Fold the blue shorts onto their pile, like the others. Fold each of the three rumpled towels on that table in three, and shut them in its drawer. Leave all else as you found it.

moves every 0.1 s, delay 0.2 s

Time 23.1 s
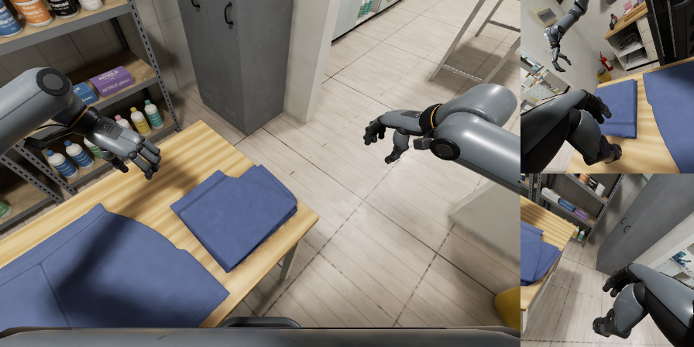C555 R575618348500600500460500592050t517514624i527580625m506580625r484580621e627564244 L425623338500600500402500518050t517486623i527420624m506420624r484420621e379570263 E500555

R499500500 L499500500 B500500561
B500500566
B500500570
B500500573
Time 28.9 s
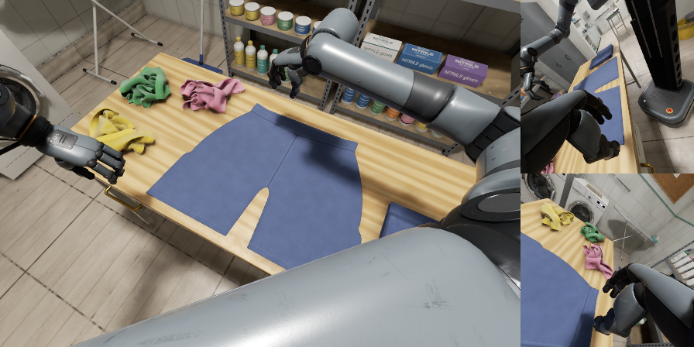C560 R518623387502600502429500571045t517516624i526578625m506578625r485578621e596577305 L407627321500600500400500510042t517481623i526423625m506421624r485421621e379576238 E482560

R479525526502498499500t500504500i500497500m500499500 L514523512500512500500t500502500r500501500
R481526524502498499500t499500500i500499500m500498500r500498500 L513525511500512500500i500501500m500502500r500501500
R484528521503498499500t500504500i500498500m500499500 L512526509500513500500t500497500i500502500m500501500r500501500
R486529518503498500500t500499500i500499500r500499500 L512526508500512500500t500499500i500501500m500501500r500501500
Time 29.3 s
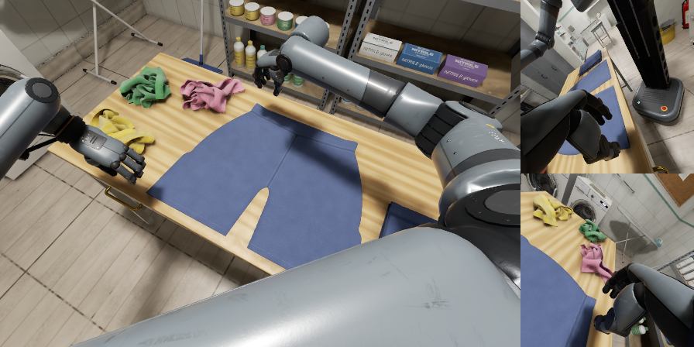C560 R507634401503600504426500567041t517519624i526575625m506577625r485577621e581582313 L414638328500600500405500530042t517482623i526424625m506424625r485423621e386581250 E482560

R489531516502498500500i500500499m500499500 L511527507501510501500t500497500i500503500m500501500
R491532514i500501500 L509529506501507500500t500501500i500500499
R493533510501499500500i500501500 L507530505500503500500i500500499
R495532508 L505530503i500499500
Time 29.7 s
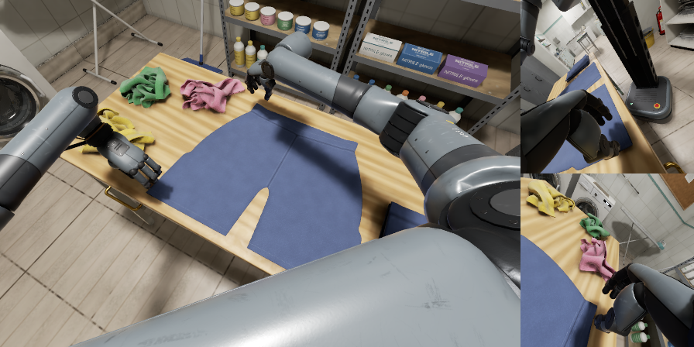C560 R501647409504600507424499565040t517519624i526574624m506576625r485576621e567585317 L419650331500600500411500546038t517480623i526426625m506425624r485424621e393585259 E482560

R497526505 L504524501
R499518503 L502517500
R500509501 L502508500
L501502500
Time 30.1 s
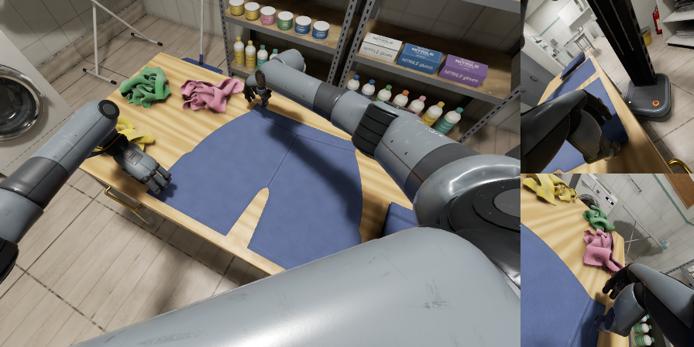C560 R499659412504600507423498564041t517518624i526575625m506575625r485576621e556587318 L421661332500600499412500547040t517482623i526425625m506425624r485424621e399589263 E482560

hold
hold
R501505500 L501503499
R501510499 L502507498
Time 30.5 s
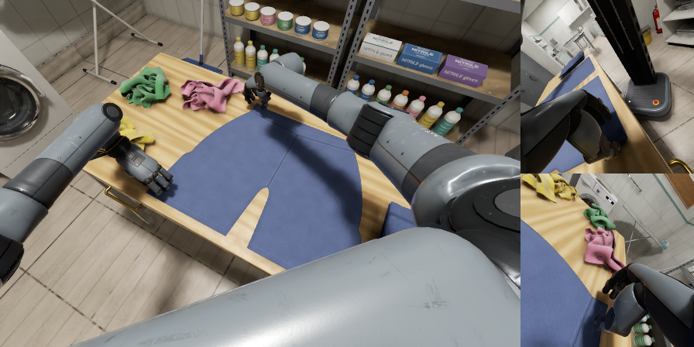C560 R499661412504600508423498564041t517518624i526575625m506575625r485576621e553587318 L421663333500600500412500547040t517482623i526425625m506425624r485424621e400589264 E482560

R501513499500501499500 L503509498501501500500
R501512499 L502509498
R501506500 L501505499
hold
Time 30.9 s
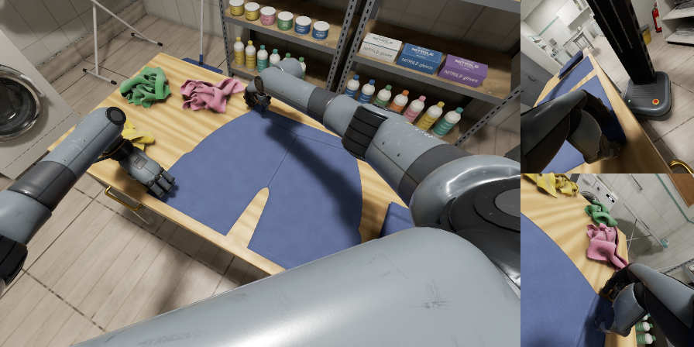C560 R499665412505600508424499565041t517518624i526575625m506575625r485576621e551588318 L422666332500600500412500548040t517482623i526425625m506425624r485424621e401590263 E482560

R500500500
L500502500i500499500m500499500
hold
R500501500 Li500498500
R500502500 Lm500498501
R500503501
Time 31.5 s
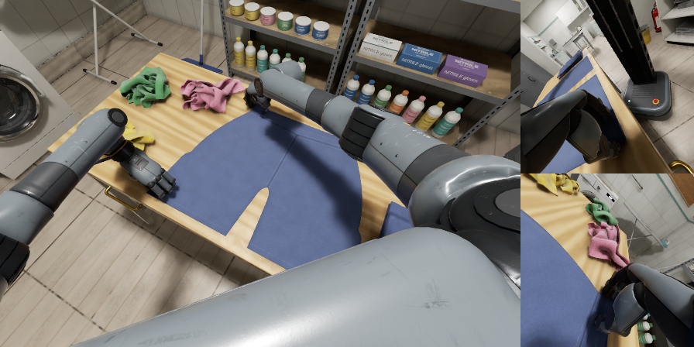C560 R499666412505600508424499565041t517518624i526575625m506575625r485576621e550588318 L422666332500600500412500548039t517482623i526426624m506426624r485424621e402591264 E482560

R500503501 Li500498501
R500502500 L500503499m500498501
R500503500
L500502499
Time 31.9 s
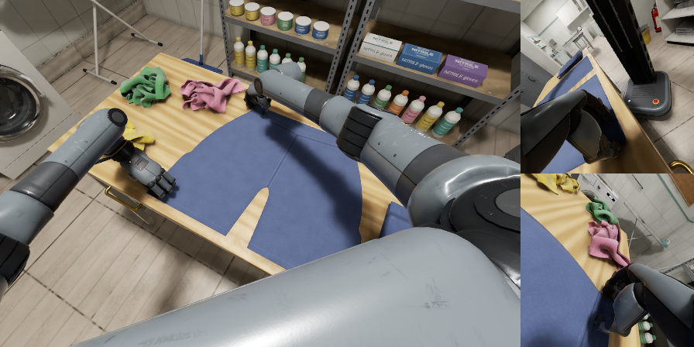C560 R499667412505600508424499565041t517518624i526575625m506575625r485576621e548588318 L422666332500600500412500548040t517482623i526425624m506425624r485424621e402591264 E482560

Rt500503500i500497500m500497500r500497500 Lt500498500i500501500m500501500r500503500
R501502500t500505500i500498500m500499500r501494500 L500503500t500496500i500502500r501507500
R501503500t501513498i500494499m500497499 L501503499t501490499i500506499m500503499
R501503500t502523495i499489498m500494499r500495500 L501502499t500497500i500504500m500504500r500503500
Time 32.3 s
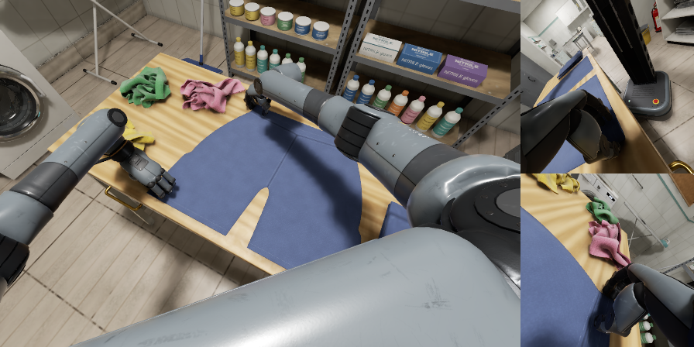C560 R499668412505600508424499565040t517518624i526575625m506575625r485575621e548588318 L422666332500600501412500548039t517482623i526426625m506425625r485425621e401591264 E482560

R501503500t502529492i499485497m500491498 L501502500t500494499i500504499m500502500r500503500
R502502500t502524492i499486497m500491498r500497500 L500502500t501485496i499510498m500505499r500503500
R501501500t501517494i499489497m500492498r500495500 L500503500t502474492i499516496m500508498r500504500
R501501500t501510497m500494499r501494500 L500502499t502476492i499515496m500508498
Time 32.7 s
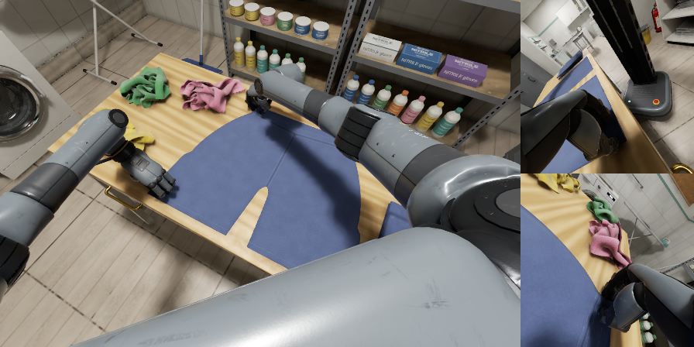C560 R500669412505600508424499565014t518536621i525564623m506569624r485569621e548588318 L423666332500600500412500548029t517475623i526430624m506429624r485431621e401591263 E482560

R502502499t502510497i499491498m500495500r501494500 L501502499t502484494i499512497m500507499r500504500
Rm500495499 Li499509497m500506499r500505500
R502502499t502511496i499489497m500494499r500496500 L501502499t501490496i499510497r500505500
R503503499t502512495i499488496m500493498r500497500 L501502499t501489496i499511497m500505499r500504500
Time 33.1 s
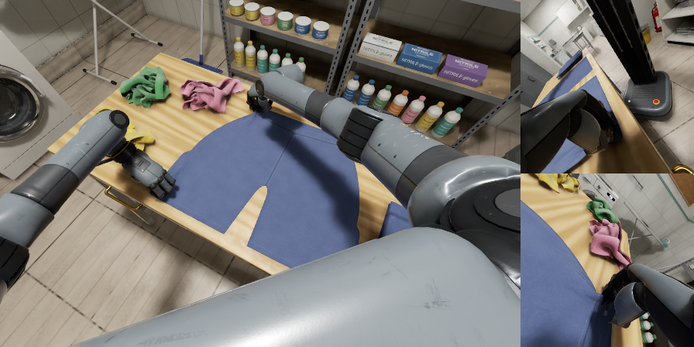C560 R501669412505600508424498565002t518544619i525561623m506563623r486563621e549588318 L424667331500600501412500547000t518455618i525440622m506437622r486435621e401591263 E482560

Rt502514494i499487496m500493498r500497500 L501502499t502488496i499512497m500505499r500503500
R503503499t502515493i499486495m500493498r500498500 L502503498t502487495m500506499r500503500
R503504499t502516493m500493498r500498500 Lt502486494i499513495m500506498r500503500
R504504499i499485495m500492498 L502503498t502485494i499514495m500507498r500503500
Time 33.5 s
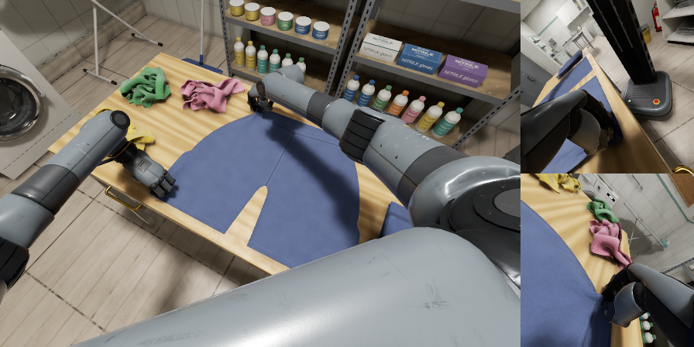C560 R501669412505600508424498565001t518544620i525561624m506561623r486559621e550589318 L424667331500600501412500548000t518456619i525441623m506439623r486440621e401591263 E482560

Rt503517493 Lr500503500
Rm500492497r500499500 L501503499
Rt503518492i499484494m500491497r500498500 Lt502484493i499515494m500507497
Lt502483493
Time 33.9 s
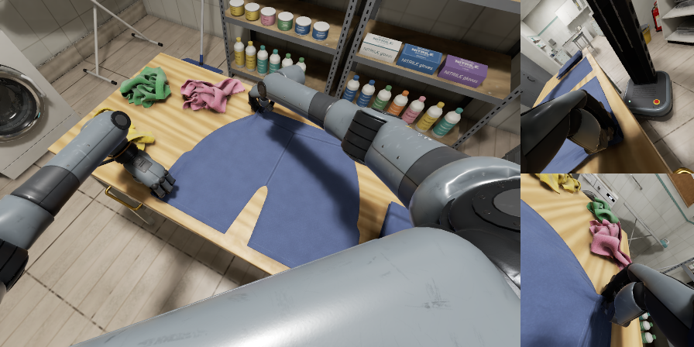C560 R502669412504600508424498565000t517544620i525560624m506560624r487557621e551589317 L425666331500600501412500548000t518456619i525441624m506440624r487443621e401592262 E482560

Ri499483494 Lr500501500
Rm500491496r500499500 L501503499m500508497
Rt503519491 Li499516494r500502499
Rm500491496r500499500 Lt502483492
R503504499i499483493
L500503500i499517494m500508497
R502504500m500490496 Lr500501500
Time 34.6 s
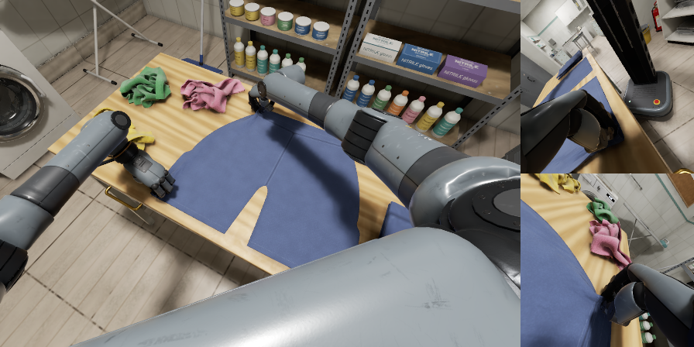C560 R502669412504600508424498565000t517544620i525560625m506560625r487554621e551589317 L425666331500600501412500548000t518456620i525441624m506440624r487445621e401592262 E482560

Lt502482492
Lm500509496r500502500
L500503500t502481491i499517493
R502501500500500500500r500499500 L501498500
R503497499500499501500t503520491 L501492499
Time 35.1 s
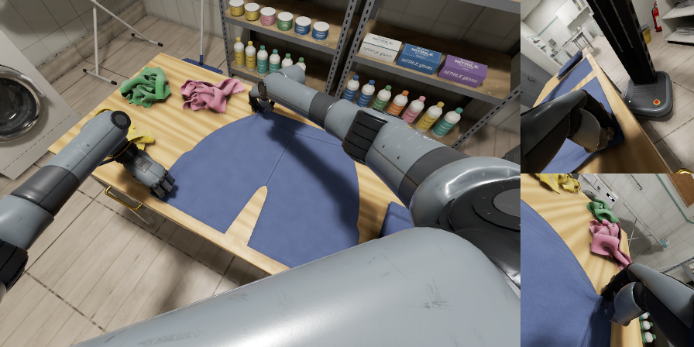C560 R502669412504600508424498565000t517543620i525560624m506560625r487554621e551589317 L425666331500600501412500548000t518456620i525442625m506441624r487446621e401592262 E482560

R503491499500499502500 L502483499499499500500
R503485499501499502500 L504475498
R504481497502499503500i499482493 L506469497
R506480496502499504500 L509468495
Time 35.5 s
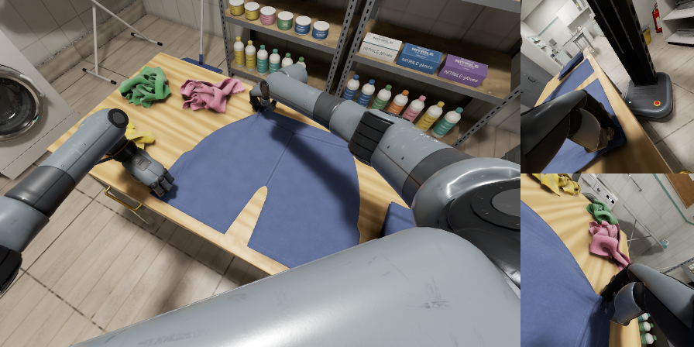C560 R503667411503600508423497564000t517544621i525560625m506560625r487553621e555590316 L426662330500600500412500547000t518456620i525441625m506441624r487447621e399591260 E482560

R509481496502499504500 L512467494
R510482496502498503500t503520490 L515468493
R511482495501499503500 L518470492
R511483494501499504500 L520472490499500499500
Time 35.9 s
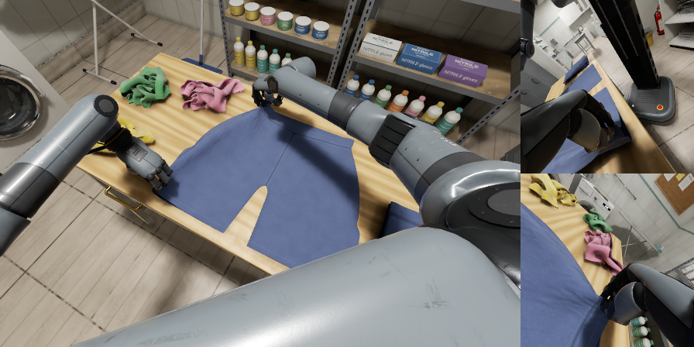C560 R505659409498599511423491563000t517544621i525560625m506560625r487553621e565590314 L429649328500600500412500547000t518456620i525441625m506441624r487447621e395588257 E482560

R513485493502499504500 L521474489
R514485493502499503500 L522475488
R515486493501499503500 L525477487e495496497
R515487492501499503500 L526479487
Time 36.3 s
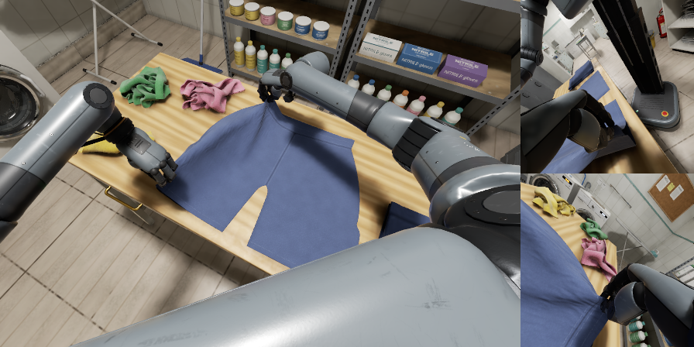C560 R509651407492599514422485561000t517544621i525560625m506559625r487553621e575589311 L437636324500600500412500547000t518456620i525441625m506441624r487447621e392587255 E482560

R516489491502499503500 L526481487
R516490492502499503500 L527482486
R517491492501499503500 L529483485
R517491491501499503500 L529485485
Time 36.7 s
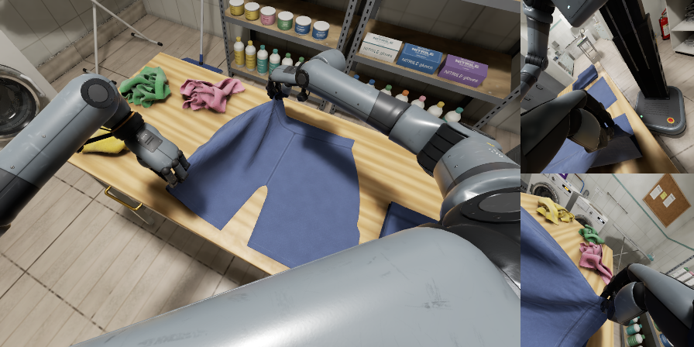C560 R516646403488598516422481559000t517544621i525560625m506560625r487553621e585588307 L448627318499600500412500547000t518456620i525441625m506441624r487447621e390586254 E482560

R518492491502499503500 L530487485
R518493491502499503500 L530488485
R518494491501499503500 L530490484
R518495490501499503500e517491489 L531492484500500499500
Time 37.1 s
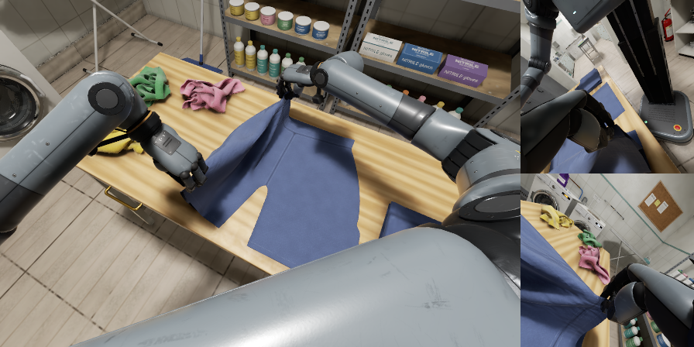C560 R523642400483597519422475558000t517544621i525560625m506560625r487553621e593586302 L461620311499600500412499547000t518456620i525441625m506441624r487447621e391587254 E482560

R518497490502499502500 L531493484
R518497491502499502500 L530494484
R517498491501499502500 L528496485
R515498493501500502500 L524497487
